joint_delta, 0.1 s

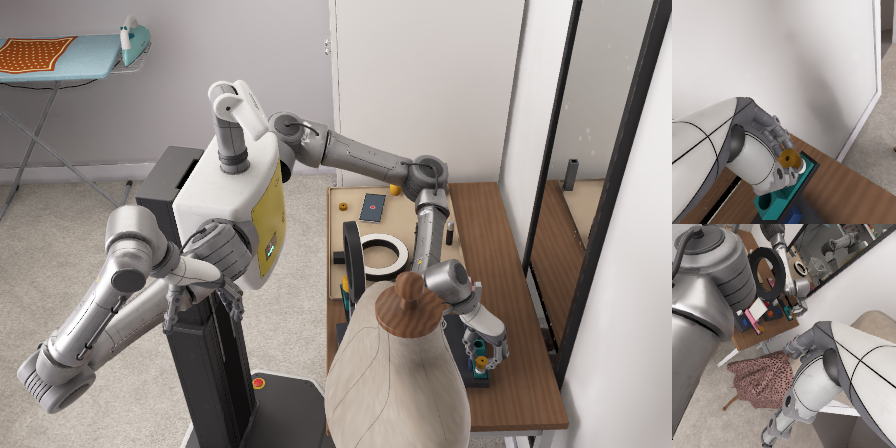R joints 125 146 -66 125 -46 113 158, 129 -427 570, -3 -22 -97, 76 63 -17, 104, tips 9 -10 133, 25 112 135, 7 113 135, -11 113 131. L joints 71 22 -81 96 34 -70 84, 654 -111 178, 1 -6 -100, -97 25 -2, 22, tips 15 -29 134, 26 -68 135, 7 -67 136, -11 -47 60. Torso joints 795. Base. Camera 588 -1190 1515, -19 73 -65, 98 22 -4

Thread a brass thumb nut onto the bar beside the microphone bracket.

Rt500500500i500500500m500500500r500500500 L503503504505505496498485t498491498i499505499m500504498r500500500 B500500500
